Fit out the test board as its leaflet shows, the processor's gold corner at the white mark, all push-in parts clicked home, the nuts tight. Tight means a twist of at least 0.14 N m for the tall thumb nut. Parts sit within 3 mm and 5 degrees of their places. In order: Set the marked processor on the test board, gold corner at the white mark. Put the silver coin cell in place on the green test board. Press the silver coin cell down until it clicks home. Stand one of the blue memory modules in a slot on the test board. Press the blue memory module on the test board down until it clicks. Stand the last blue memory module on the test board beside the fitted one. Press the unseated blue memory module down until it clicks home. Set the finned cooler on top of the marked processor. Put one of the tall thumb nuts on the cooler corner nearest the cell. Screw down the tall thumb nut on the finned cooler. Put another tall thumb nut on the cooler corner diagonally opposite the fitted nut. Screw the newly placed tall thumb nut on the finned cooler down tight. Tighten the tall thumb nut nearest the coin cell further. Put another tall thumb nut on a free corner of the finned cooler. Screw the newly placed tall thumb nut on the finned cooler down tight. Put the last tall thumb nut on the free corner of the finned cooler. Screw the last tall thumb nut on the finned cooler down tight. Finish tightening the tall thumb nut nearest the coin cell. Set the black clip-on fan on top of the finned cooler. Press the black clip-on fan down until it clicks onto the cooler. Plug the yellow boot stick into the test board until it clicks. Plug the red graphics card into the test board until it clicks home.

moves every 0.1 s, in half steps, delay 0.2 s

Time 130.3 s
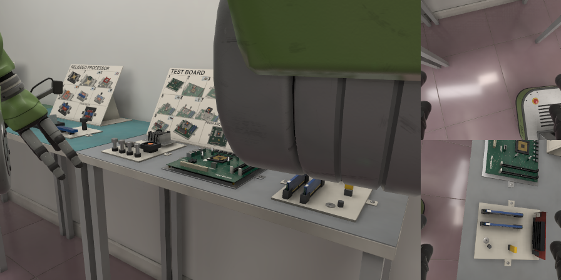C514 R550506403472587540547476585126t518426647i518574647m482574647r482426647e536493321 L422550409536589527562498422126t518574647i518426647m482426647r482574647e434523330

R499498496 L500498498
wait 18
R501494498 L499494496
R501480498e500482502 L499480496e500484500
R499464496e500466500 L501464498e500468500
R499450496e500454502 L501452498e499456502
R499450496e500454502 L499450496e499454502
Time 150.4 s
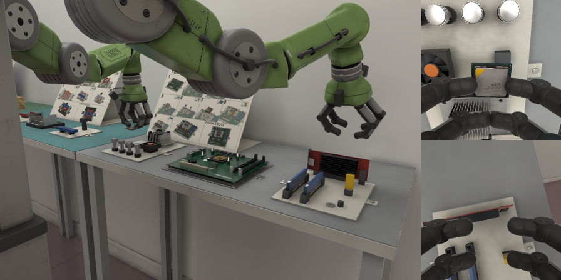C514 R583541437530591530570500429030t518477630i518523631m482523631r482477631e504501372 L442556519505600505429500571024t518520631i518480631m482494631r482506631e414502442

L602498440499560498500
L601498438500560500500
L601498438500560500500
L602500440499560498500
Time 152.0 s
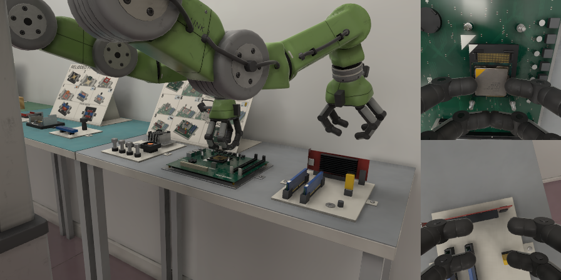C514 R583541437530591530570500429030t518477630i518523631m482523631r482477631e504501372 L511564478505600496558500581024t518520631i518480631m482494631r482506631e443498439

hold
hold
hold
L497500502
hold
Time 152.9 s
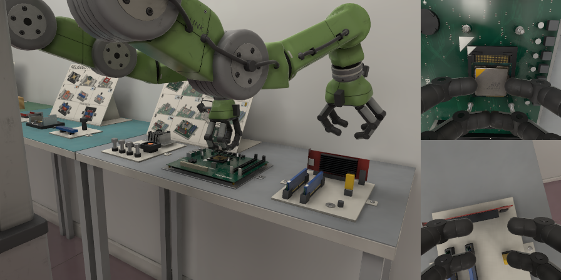C514 R583541437530591530570500429030t518477630i518523631m482523631r482477631e504501372 L511564479506600496558500582024t518520631i518480631m482494631r482506631e443498439

L499524498
L500520500502500499500
L498518501
L497514500
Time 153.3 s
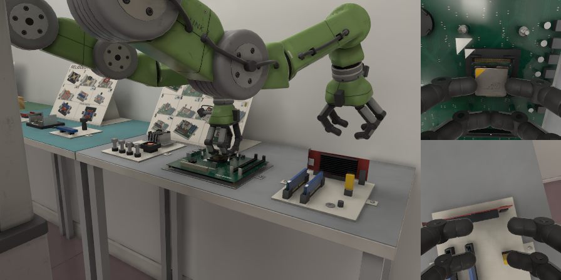C514 R583541437530591530570500429030t518477630i518523631m482523631r482477631e504501372 L511569479506600496558500582024t518520631i518480631m482494631r482506631e443499439

L496508498
hold
Li500506497m500505497r500495497
hold
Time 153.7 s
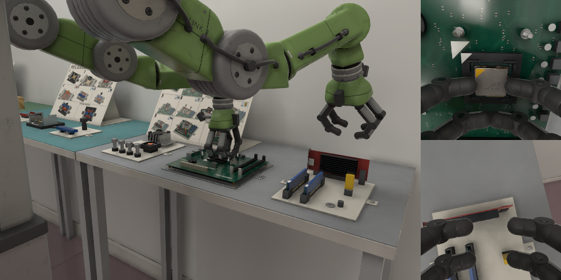C514 R583541437530591530570500429030t518477630i518523631m482523631r482477631e504501372 L511571479506600496558499582024t518520631i518480631m482494631r482506631e443500439

Lt500496498i500505498m500504498r500496498
Lt500499499i500502499m500501499r500498499
Lt500501500i500499500m500499500r500501500
Lt500502500m500499500r500501500
Lt500502500i500497500m500498500r500502500
Lt500503500i500496500m500498500r500503500
Lt500505500i500494500m500492500r500508500
Lt500507500i500492500m500481499r500519499
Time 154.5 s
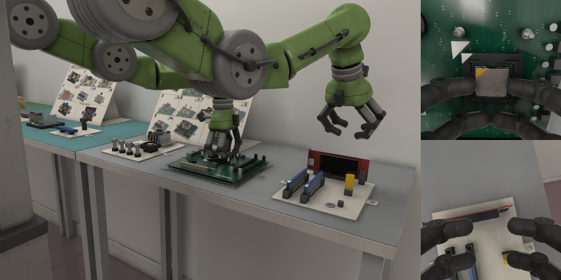C514 R583541437530591530570500429030t518477630i518523631m482523631r482477631e504501372 L511571479506600496558499582028t518522631i518478631m482492631r482508631e443500439

Lt500504500i500494500m500479499r500521499
Lt500500499i500498499m500482498r500519498
Lt500497500i500502500m500488499r500513499
Li500504500r500507499
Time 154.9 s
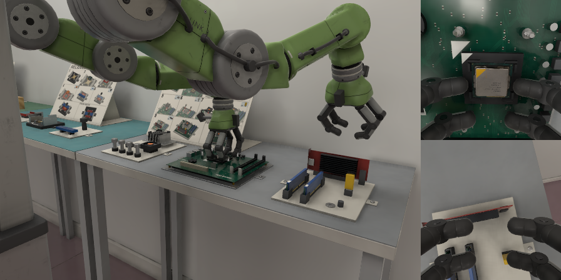C514 R583541437530591530570500429030t518477630i518523631m482523631r482477631e504501372 L511571479506600496558499582040t518527631i518471631m482473630r482527630e443500439

Li500504500m500504501r500502500
Lm500507501r500494501
Lm500508501r500492502
Lm500507501r500492502
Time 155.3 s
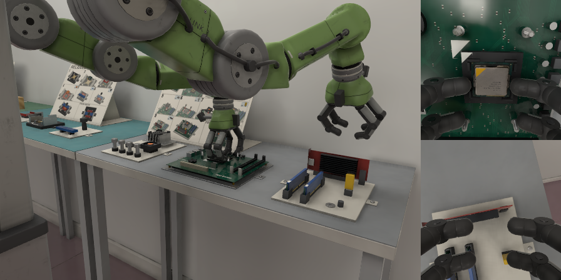C514 R583541437530591530570500429030t518477630i518523631m482523631r482477631e504501372 L511571479506600496558499582034t518524631i518475631m482469630r482532629e443500439

Lm500504500r500493501
R496500498500502500500 L499496498m500503500r500495500
R490502490500512507500 L499480498
R482508481503526515500 L497456500r500498499
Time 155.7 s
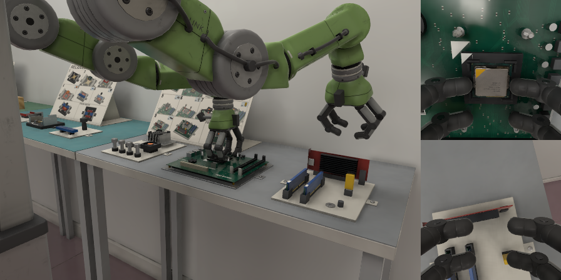C514 R583541437530591530570500429030t518477630i518523631m482523631r482477631e504501372 L511571479506600496558499582033t518524631i518475631m482476631r482524631e443500439

R472514468504544527500 L497424500
R463520458504560534500 L491402504501504502500m500499500r500501500
R458522454501570536500 L462410527507522500500r500502500
R456526452498576536500 L431430554515540497500
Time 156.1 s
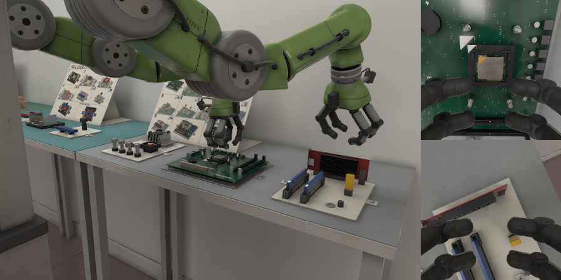C514 R578544431522594524544513411030t518477630i518523631m482523631r482477631e503501371 L511557479506600497558499581033t518524631i518475631m482477631r482523630e442496439

R455526451495578535500 L409458572520554498500
R454524452493576535500 L397478580523560498500
R455526454490578531500 L394488582526562501500
R462532456488576528500 L395488584527560503500
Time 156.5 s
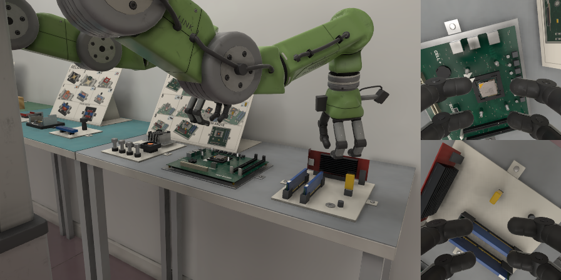C514 R568550420507599514485515402030t518477630i518523631m482523631r482477631e501502368 L494546493510599508583488554033t518524631i518475631m482476631r482524631e430495438

R469546463488558521500 L397488583526560506500
R476560473490540514500 L396488581527560508500
R487558485493520507500 L397488580530558511500
R494546495497506502500 L400490581530556511500
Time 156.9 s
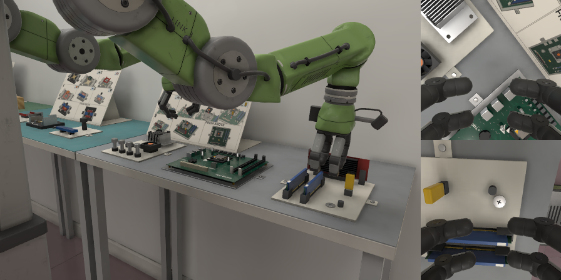C514 R561560412495600505443502418030t518477630i518523631m482523631r482477631e499505367 L472544512514597521598484510033t518524631i518475631m482476631r482524631e419496436

R497526500 L405490577528554512500
L412490570526548513500
L431490551521538512500
L454494532516526508500
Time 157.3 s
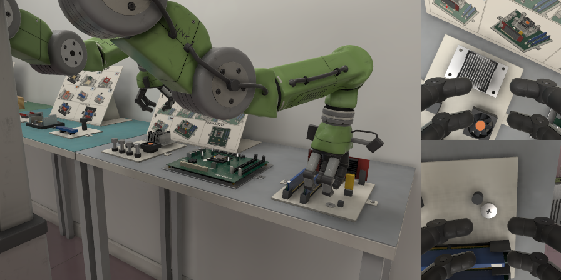C514 R561567411494600504440500420030t518477630i518523631m482523631r482477631e499507367 L454542527517593533596492473033t518524631i518475631m482476631r482524631e414497436

L479496515
L492498503
L499498498501500502500
hold
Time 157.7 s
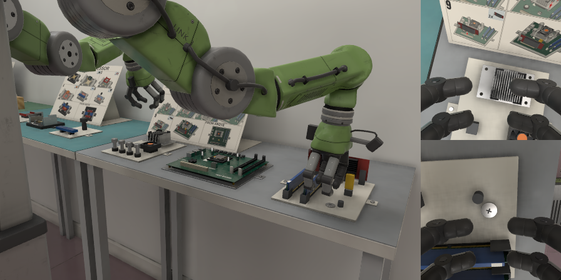C514 R560567411494600504440500420030t518477630i518523631m482523631r482477631e499507367 L446541534518590539591500458033t518524631i518475631m482476631r482524631e411498437

R499502498500498500500
R499518498502488499500 L499500498
R496532498502480499500
R496538498500484500500
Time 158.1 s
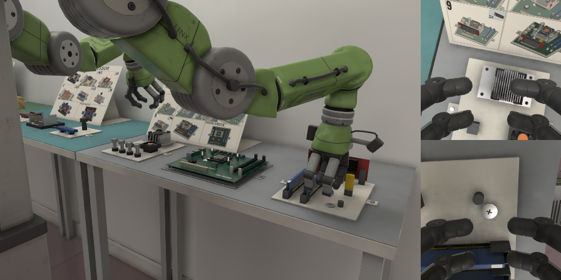C514 R561568411494600504443500418030t518477630i518523631m482523631r482477631e499507367 L446541533518590539590500457033t518524631i518475631m482476631r482524631e411498437

R499532498
R499518498
R499506498
hold
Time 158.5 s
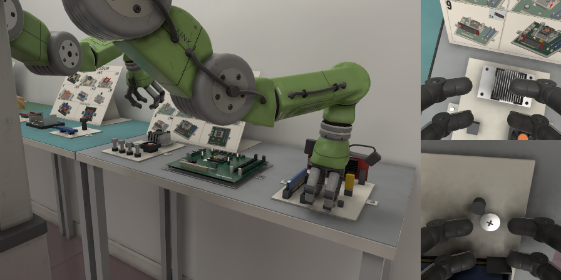C514 R560575411494600504449500414030t518477630i518523631m482523631r482477631e499509367 L446541534518590539591500457033t518524631i518475631m482476631r482524631e411498437

hold
Rt500507500i500495500m500495500r500505500
hold
Ri500495500m500495500r500505500
Ri500495500m500495500r500505500
Rt500501500i500495500m500495500r500505500
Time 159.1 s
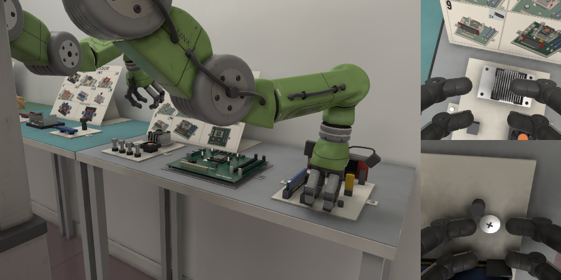C514 R560575411494600504449500414021t518483630i518519630m482519631r482481631e499509367 L446541534518590539591500457033t518524631i518475631m482476631r482524631e411498437

Rt500502500i500495500m500495500r500505500
Rt500503500i500495500m500495500r500505500
Rt500498500i500501500m500495500r500505500
Rm500495500r500505500
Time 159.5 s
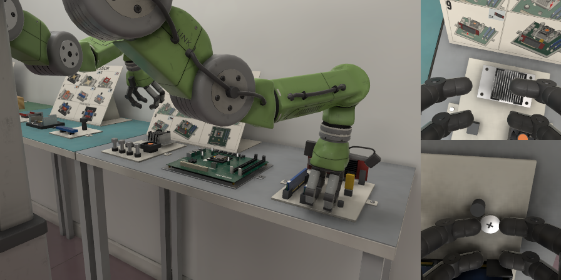C514 R560575411494600504449500414015t518484631i518515631m482514631r482486631e499509367 L446541534518590539591500457033t518524631i518475631m482476631r482524631e411498437

Ri500501500m500495500r500505500
Rm500495500r500505500
Rt500502500m500497500r500503500
Rt500504499i500496498m500497498r500503498
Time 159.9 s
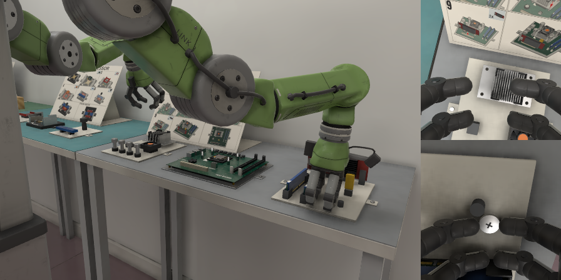C514 R560575411494600504449500414017t518482630i518515631m482508631r482492631e499509367 L446541534518590539591500457033t518524631i518475631m482476631r482524631e411498437

Rt500506498i500493497m500495496r500505496
hold
hold
Rm500496498r500504498
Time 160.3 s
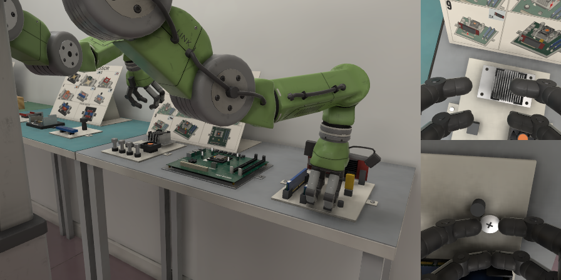C514 R560575411494600504449500414014t518485630i518515630m482506630r482494630e499509367 L446541534518590539591500457033t518524631i518475631m482476631r482524631e411498437

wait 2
R499488498
R499476498
R499464498
R497454500
